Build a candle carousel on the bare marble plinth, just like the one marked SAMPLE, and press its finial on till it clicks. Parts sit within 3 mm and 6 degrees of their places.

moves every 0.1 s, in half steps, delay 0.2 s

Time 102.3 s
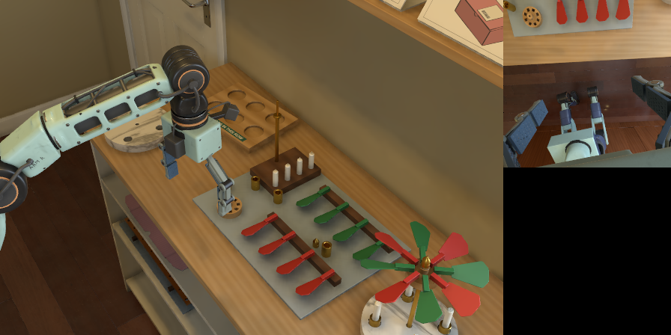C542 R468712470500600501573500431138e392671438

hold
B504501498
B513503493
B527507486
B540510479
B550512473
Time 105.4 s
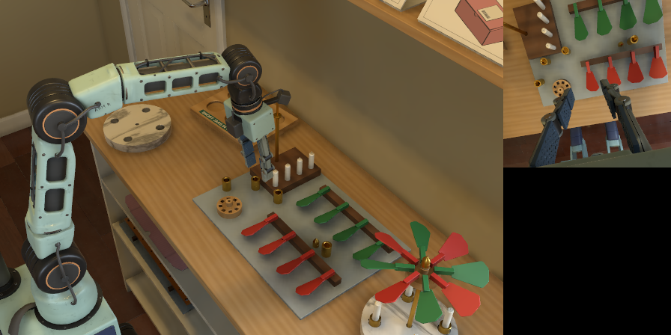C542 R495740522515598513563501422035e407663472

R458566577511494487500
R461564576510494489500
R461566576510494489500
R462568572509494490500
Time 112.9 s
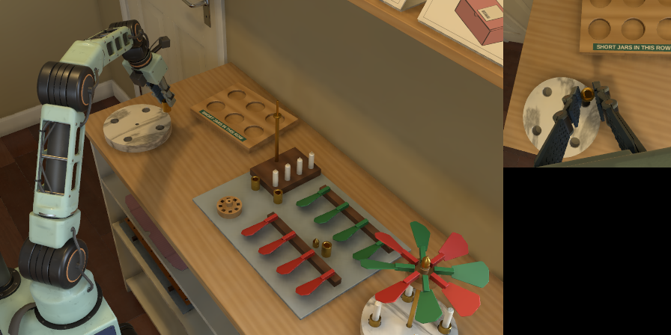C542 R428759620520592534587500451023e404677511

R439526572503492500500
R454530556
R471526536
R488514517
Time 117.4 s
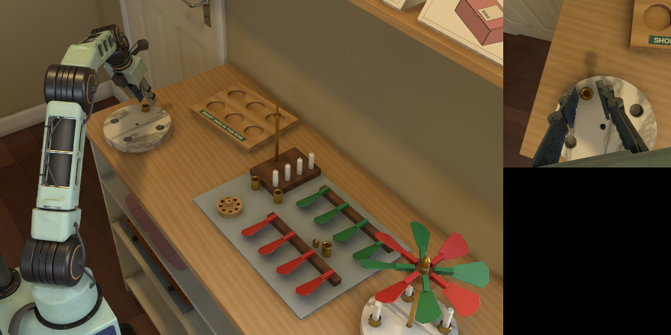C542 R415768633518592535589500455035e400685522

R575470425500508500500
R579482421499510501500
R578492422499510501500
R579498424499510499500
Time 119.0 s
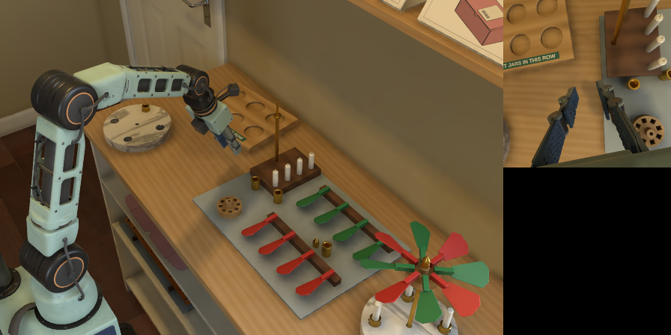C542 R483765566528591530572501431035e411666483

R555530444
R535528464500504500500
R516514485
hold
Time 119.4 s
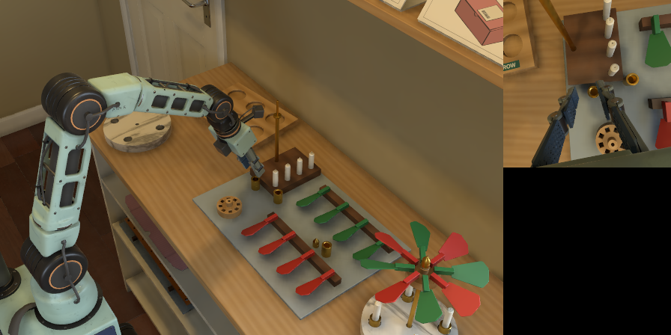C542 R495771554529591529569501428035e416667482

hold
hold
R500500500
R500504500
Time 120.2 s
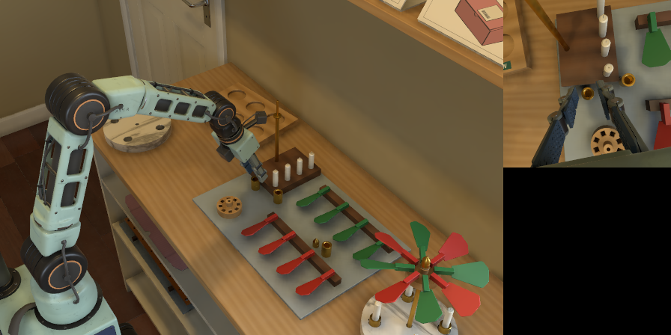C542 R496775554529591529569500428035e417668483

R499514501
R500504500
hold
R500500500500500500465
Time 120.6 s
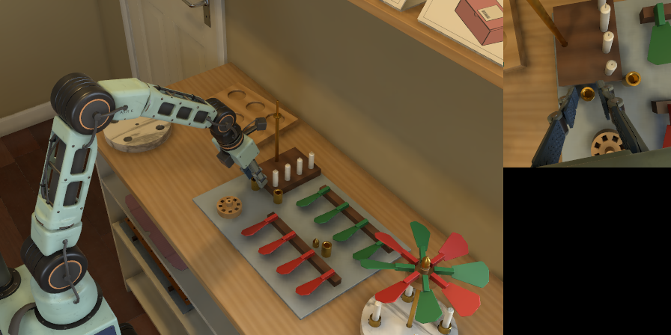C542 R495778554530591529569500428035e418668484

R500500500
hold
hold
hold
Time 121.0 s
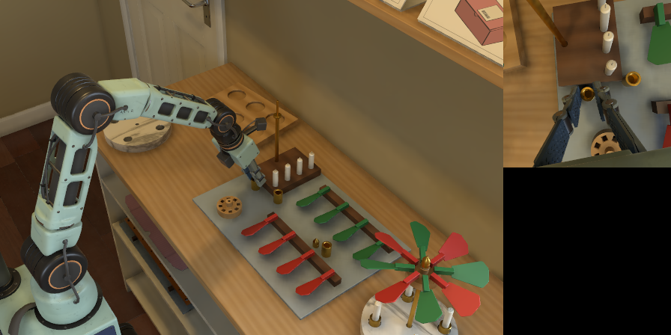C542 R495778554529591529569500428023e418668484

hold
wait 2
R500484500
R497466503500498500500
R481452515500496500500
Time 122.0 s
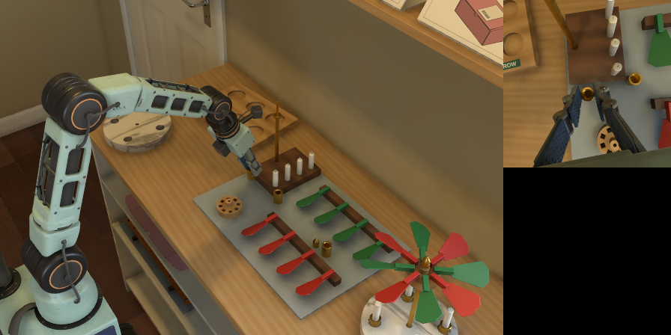C542 R490767558529591529571500430023e412666482

R418482571500488500500
R415488570500486500500
R415492570500486500500
R415498570500486500500
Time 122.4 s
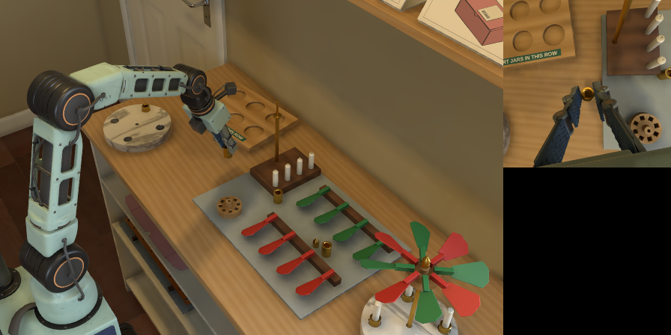C542 R470762575526591532578500437023e408666484

R414500572501486501500
R415502573501486501500
R418506571500488500500
R418510571500488500500
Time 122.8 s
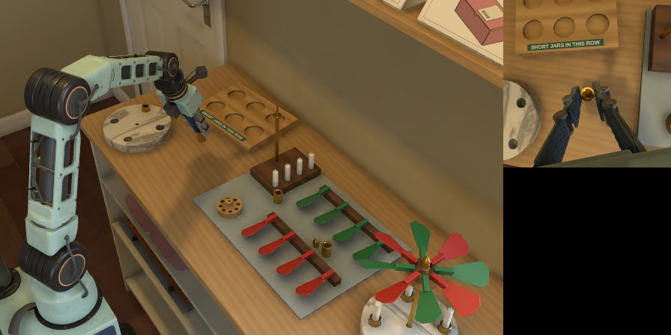C542 R451761591522591534584500445023e406667490

R418516571500488500500
R419522569501488501500
R427530562501490501500
R445532547
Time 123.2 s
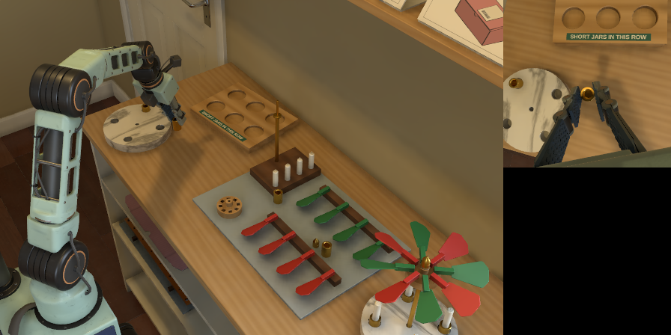C542 R433765606519592535588500453023e405671500

R465528530501496499500
R486514514
R494504503
hold
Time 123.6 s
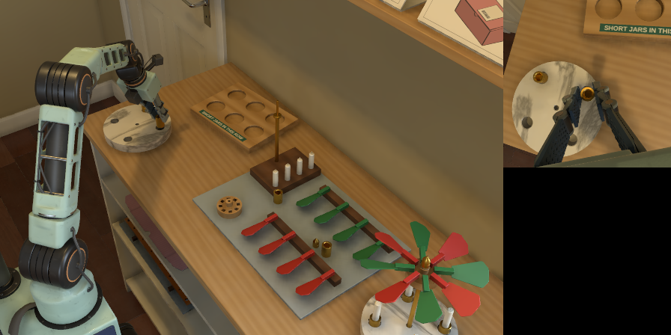C542 R425771613518591536590500456023e403674507

hold
hold
R500504500
R500508500499500501500
R500512500
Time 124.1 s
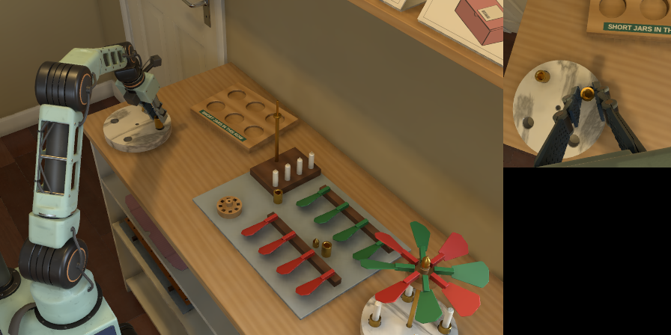C542 R425771613518591536590500456023e403674507

R500510500
R500512497
R500514497
R500500500500500500500
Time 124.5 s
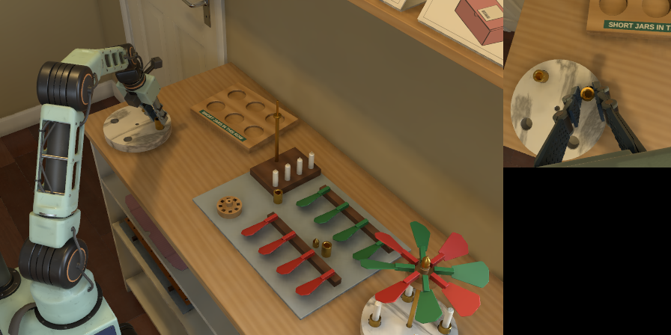C542 R425773613518591536590500456023e404674507

R499498499
hold
hold
hold
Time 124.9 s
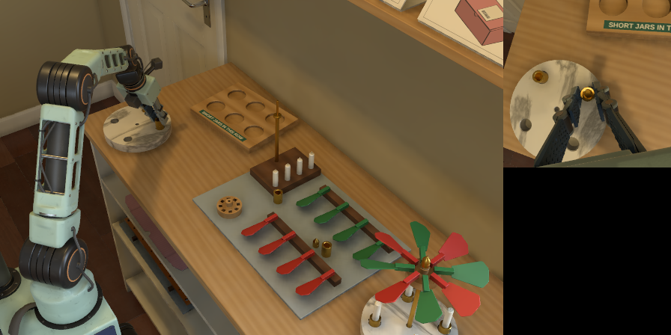C542 R425773613518591537590500456023e404674507

hold
R499498499497500500500
R497490497
R497482497
R500476497
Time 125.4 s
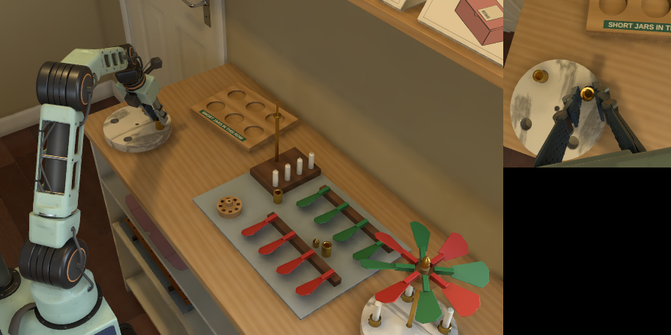C542 R424772613518592535590500456023e404674507

R501478499499500501500
R500486500
hold
hold
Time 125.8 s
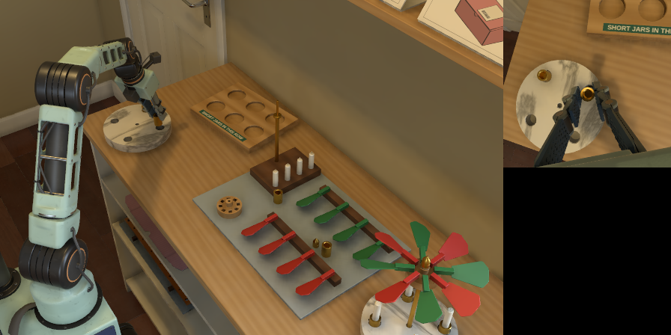C542 R424768613517592535590500456023e404674506

hold
hold
R501500501
hold
R501500501
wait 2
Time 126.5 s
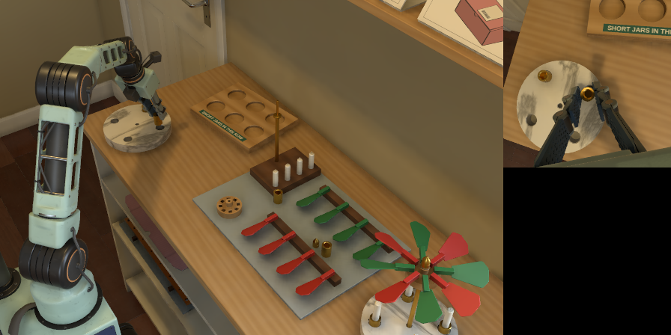C542 R424768613517592535590500456023e404674506

hold
R500504500
R501508501
R501510501
R501510501
R500512500
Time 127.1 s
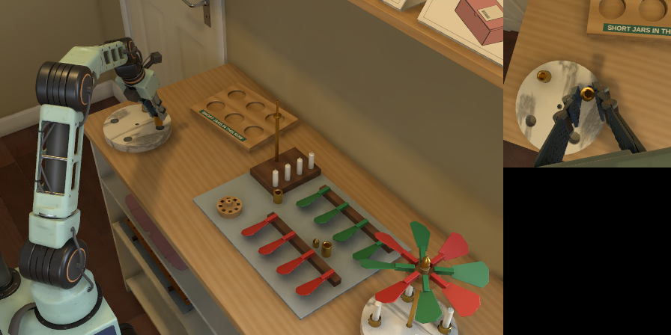C542 R425770613517592535590500456023e404674507

R500512500
R500510500499498501500
R500510500
R501510501500500500500
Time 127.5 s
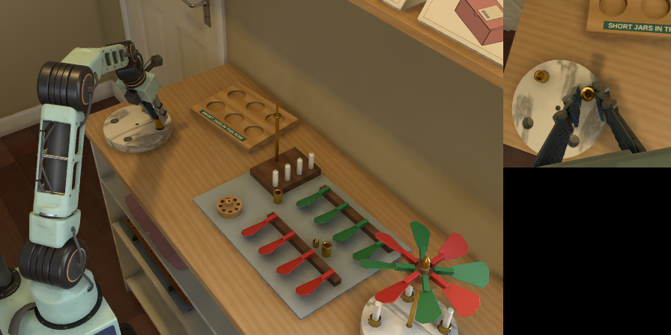C542 R425772613517592535590500456023e404675508

R499510501
R499512499
R499512499
R500512500
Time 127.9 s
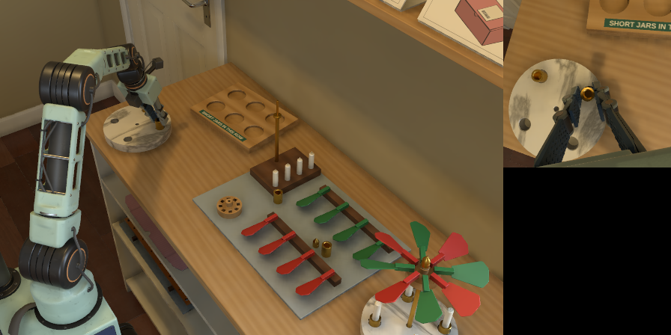C542 R425774614517592535590500456023e404676509

R500510500
R499506499
hold
hold
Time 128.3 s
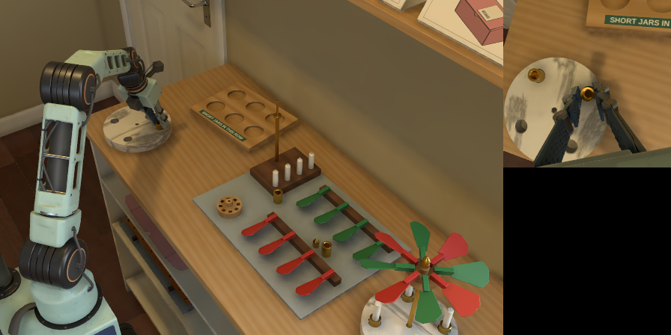C542 R425777614517592535590500456023e405676510

R499500499499500501512
hold
hold
hold
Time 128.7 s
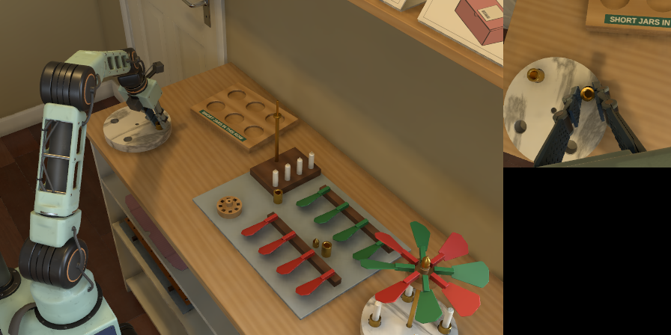C542 R425777614517592534590500456025e405676510

R501500501
hold
hold
R500484500
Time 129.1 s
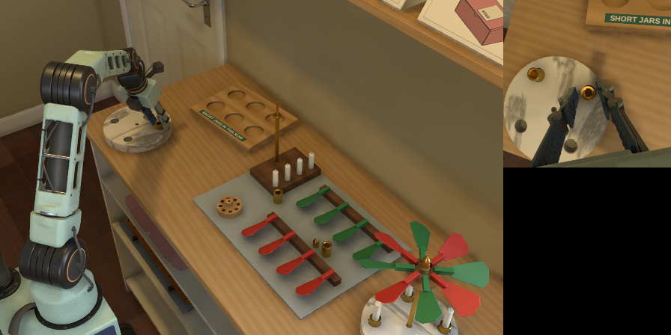C542 R425777614517592534590500456035e405676510

R501468499
R510460490
R522458479
R539454463500498500500
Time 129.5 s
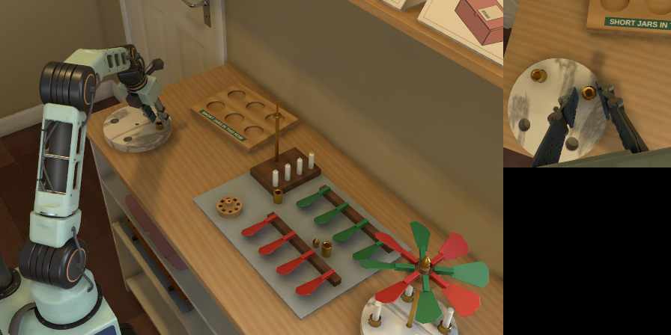C542 R425772613517592534590500456035e405675507

R556452446501496499500
R568458435500496500500
R572464434500496500500
R576472432500496500500
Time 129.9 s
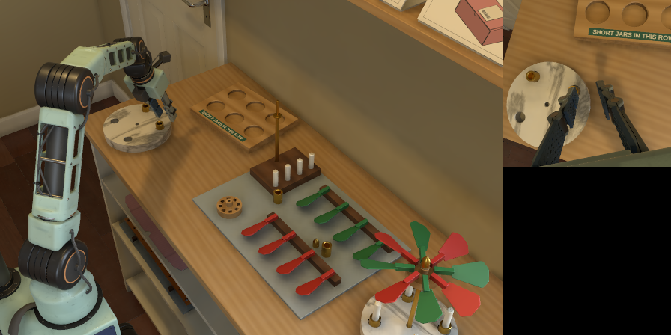C542 R437761602516592535591500458035e406669496

R576476429500496500500
R576482427500496500500
R575486428500496500500
R575488431500494500500
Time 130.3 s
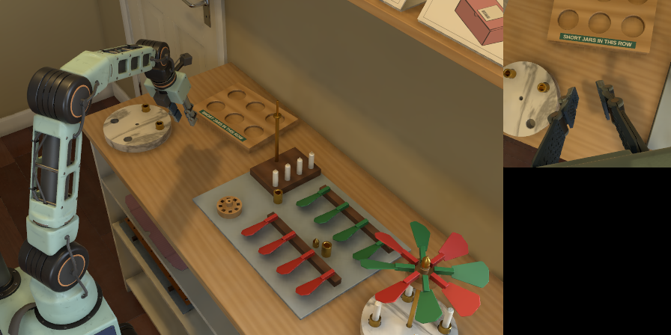C542 R454756587515592537592500461035e407666485

R576492429
R578492428500496500500
R576494429500494500500
R581498428
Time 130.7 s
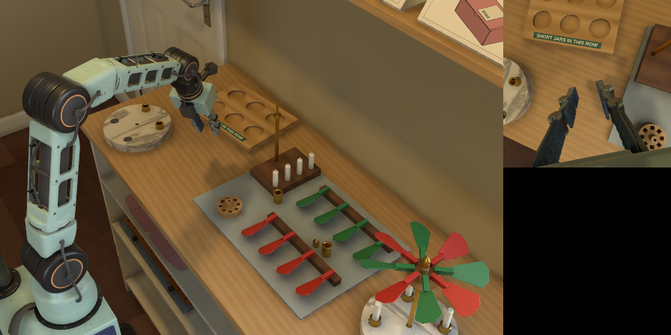C542 R470754571514591538594501465035e409665478

R579500429500496500500
R580504434500494500500
R580510436
R583524442499496499500
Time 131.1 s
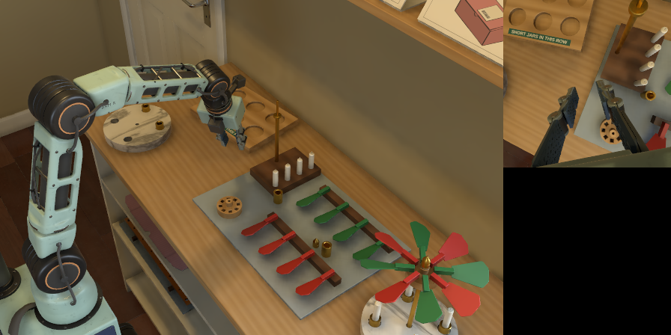C542 R486753558512591539595501468035e414665476

R582536446500496497500
R572556453501496499500
R554566461
R536560474
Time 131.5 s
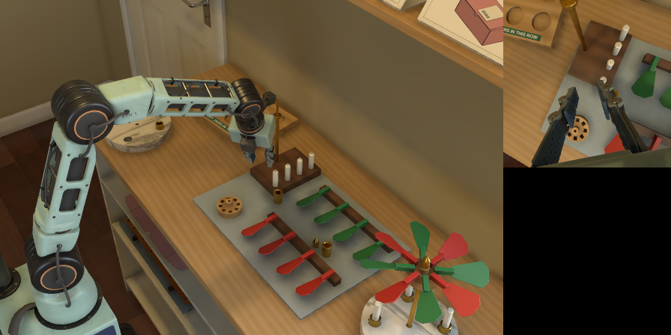C542 R503759546512591540596500471035e425669476

R520544486
R507524493499498499500
hold
R499500501500500500500
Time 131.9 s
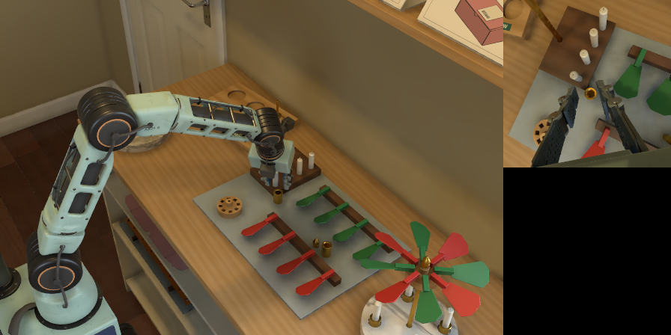C542 R511771541511591540596501472035e431672476

hold
R500502500
R499512501
R499524501
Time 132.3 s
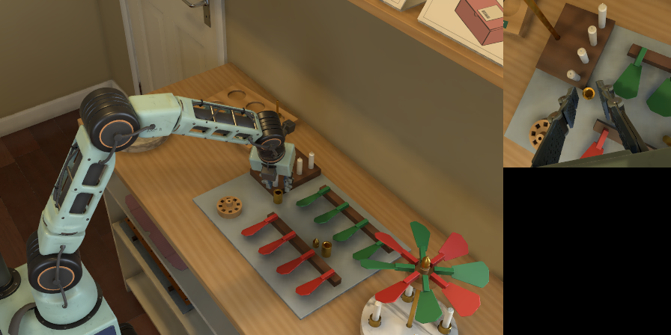C542 R511771541511591540596500473035e431672476

R500528503
R500524500
R500514500
hold
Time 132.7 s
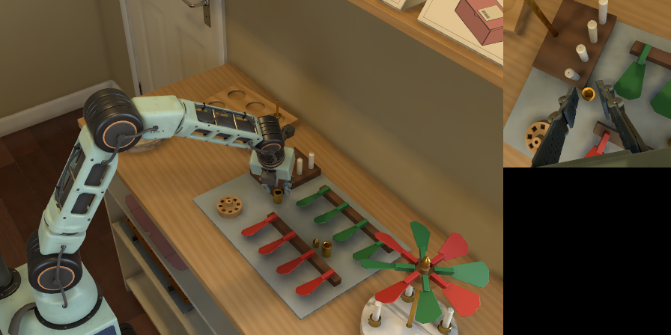C542 R510777541511591540596500473035e433673477

hold
R500500500500502500465
hold
hold
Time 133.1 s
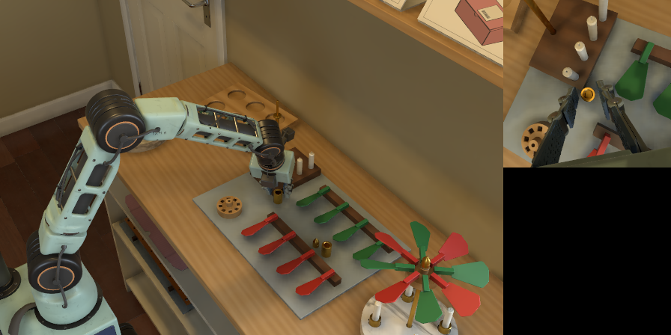C542 R510777541511591540596500472033e433673477

hold
hold
hold
hold
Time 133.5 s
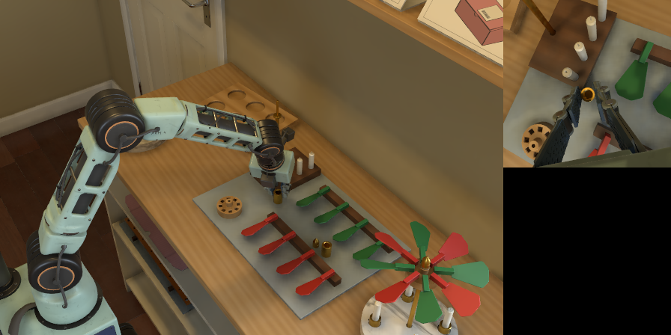C542 R510777541511591540596500472023e433673477

hold
R500482500
R497462500
R483442500
R470436501
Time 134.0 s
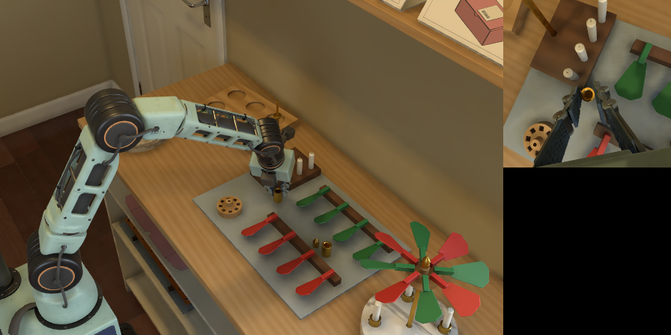C542 R510774541511591540596500472023e432672477

R457448508
R446464519
R430476537
R416482554
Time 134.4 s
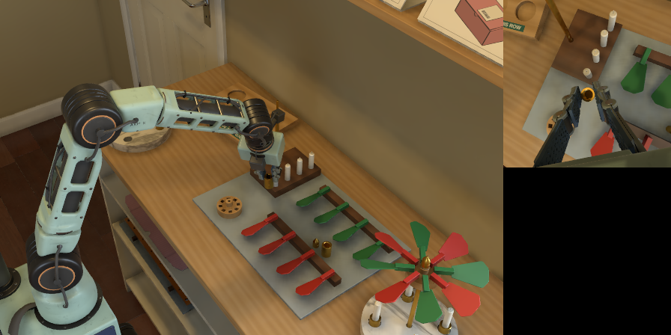C542 R499762544512591540596500472023e422667475

R411488563
R410492565
R412496565
R414498566
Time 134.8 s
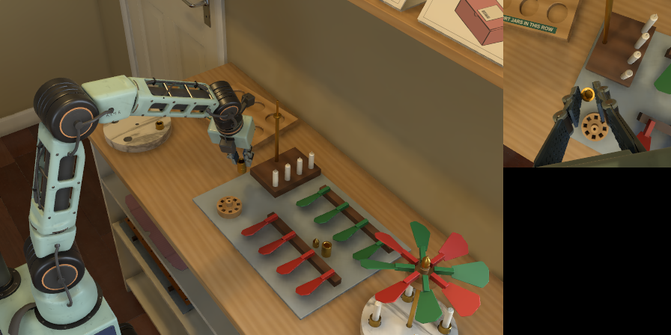C542 R482760556512591540596500472023e411664475

R411500569
R411500566
R414500566
R414502566
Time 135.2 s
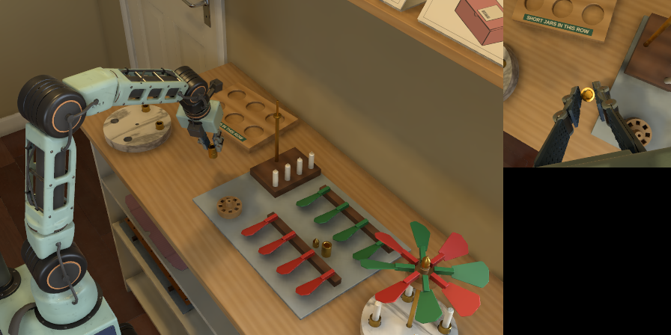C542 R463760570512591540596500472023e406664477

R412504568
R412504565
R411504566
R411504566
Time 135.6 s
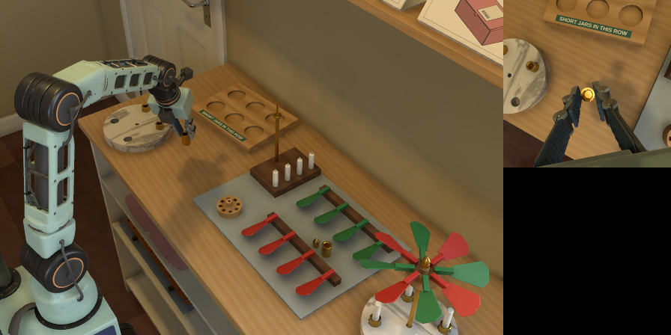C542 R441761586511591539596500472023e404664481

R412504565
R413506562
R410506565
R411508566
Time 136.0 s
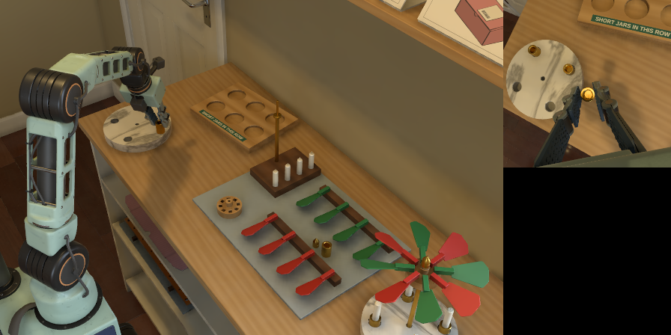C542 R422762600511591539596501472023e403667490

R412510565
R411514566
R415520562
R421524556
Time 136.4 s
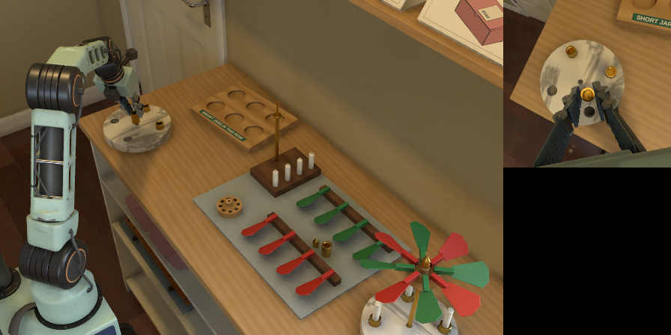C542 R402765614511591539596501472023e400671502

R438524543
R458522529
R483514514
R497504503
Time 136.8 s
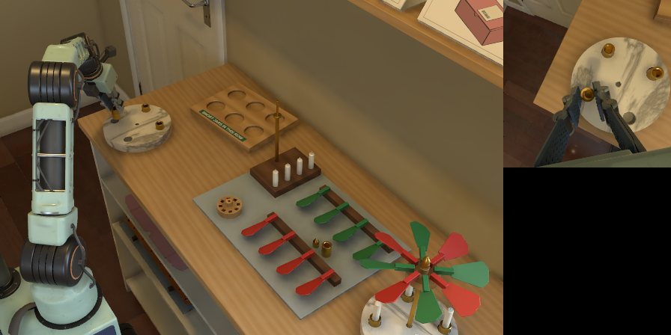C542 R390770622511591539596501472023e396677513

R500500497500498500500
hold
hold
hold
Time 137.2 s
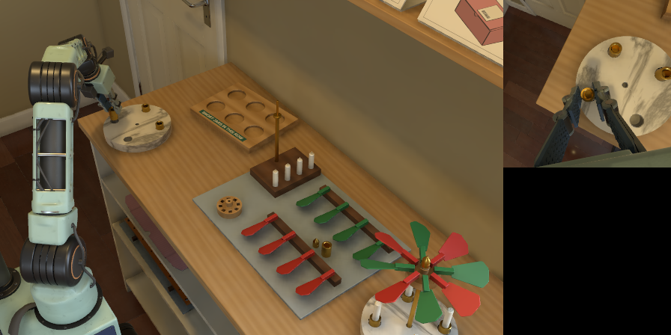C542 R390770623511591540596501473023e396677513

R500504500
R500508500
R500510497
R500510497499502501500
R501510499
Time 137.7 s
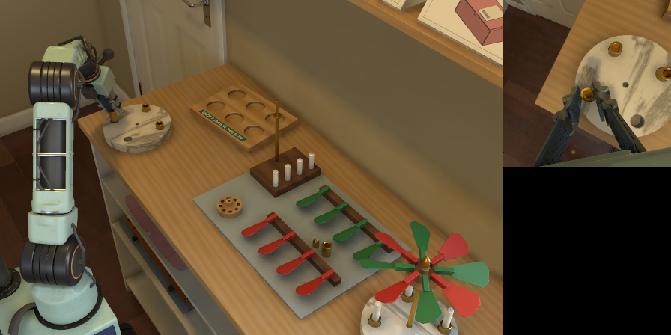C542 R390772622510591539596501472023e396677513

R500512500
R500510500
R499510499
R500510500
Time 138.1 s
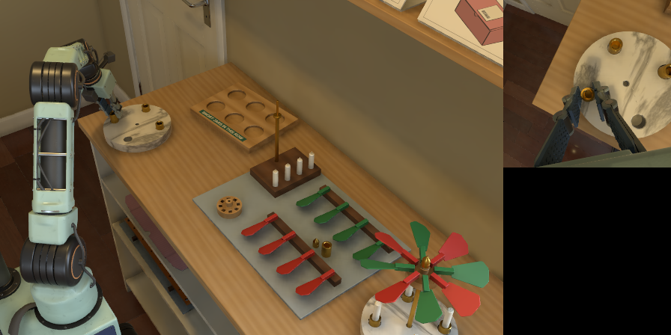C542 R390774622510592539596501472023e396678514

R500510500
R500510500
R499508499
hold
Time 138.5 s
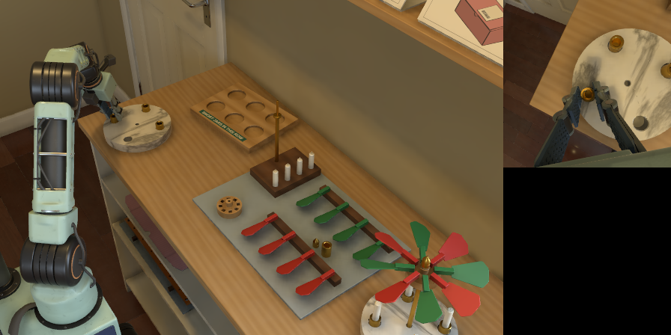C542 R390777622510592539596501472023e396679515

hold
R500504500499498499512
hold
hold
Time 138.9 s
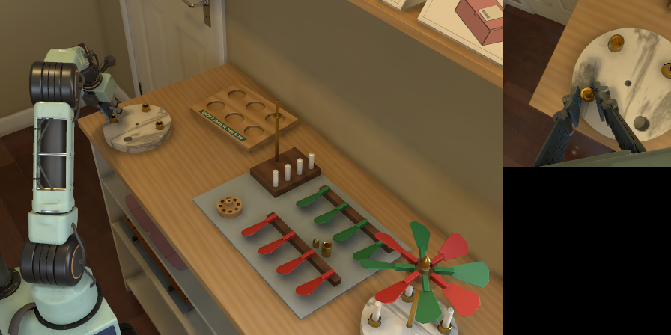C542 R390777622511591539596501472031e396679515

hold
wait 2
R500484500
R501468499
R510458490499504501500
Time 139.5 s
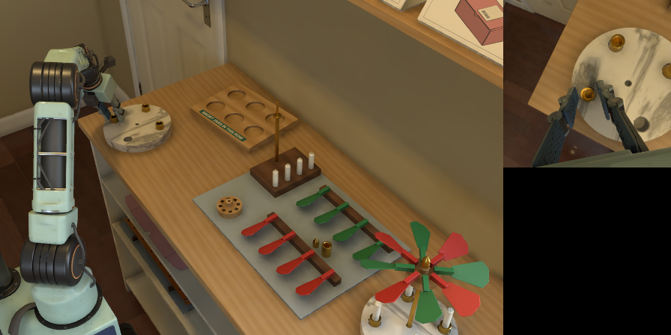C542 R390777622511592539596500472035e396678515

R523458481499506501500
R545458463500508500500
R563460445500512500500
R572464436499516501500
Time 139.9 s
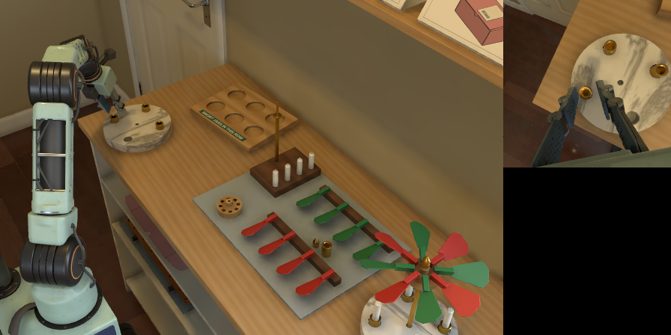C542 R395767618512592538595501469035e397674508

R579470432497516503500
R581478431497516503500
R581484431499518501500
R579490429497520500500
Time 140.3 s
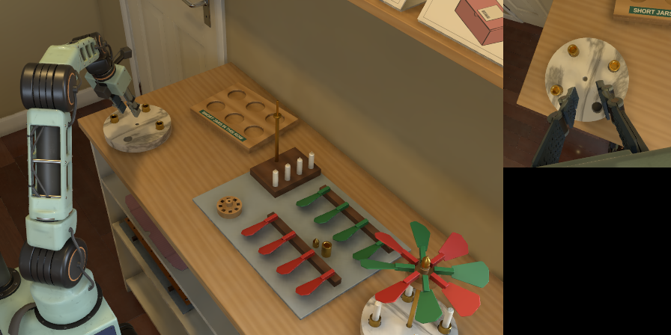C542 R410761605514592537591502459035e399668495

R581494428496520501500
R581498431497520503500
R582500429499522501500
R582502429497522500500
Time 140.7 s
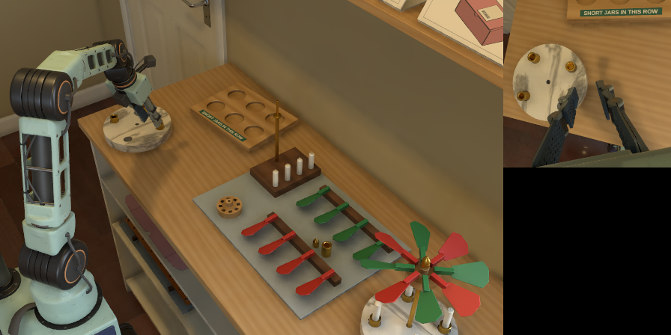C542 R428759590518593533585502447035e399664484

R582502429497522500500
R582504429497522503500
R582504429497522503500
R582506429497524500500
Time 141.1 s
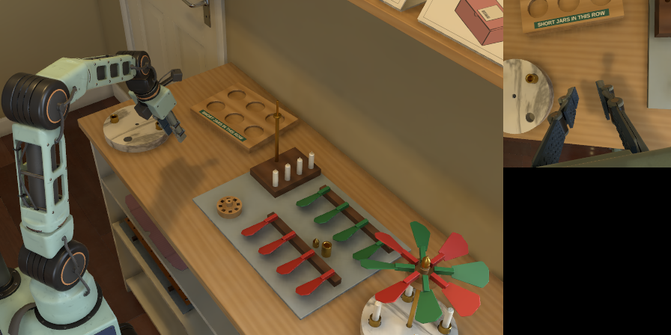C542 R448759573523593529573503432035e399663477

R581504431497524500500
R582506429499522501500
R582508429499522501500
R583508428496524501500
